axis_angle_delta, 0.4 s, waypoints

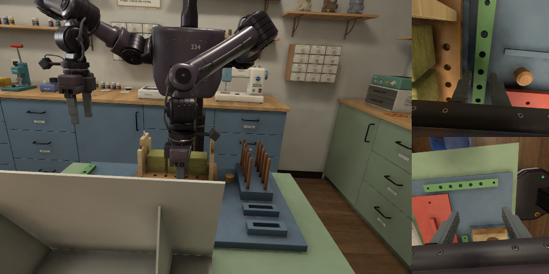R 460 -275 214, 0 0 -100, -100 0 0, 68. L 539 25 59, -1 0 -100, 100 0 -1, 28. Base. Camera 1146 89 409, -94 0 -33, -2 100 5

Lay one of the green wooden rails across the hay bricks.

right position: 0.0 0.0 0.0; rotation: -0.98 -0.19 -0.12 0.1
left position: 0.1 0.1 -2.6; rotation: 0.99 0.08 0.08 0.1
base: 0.0 0.0 0.0
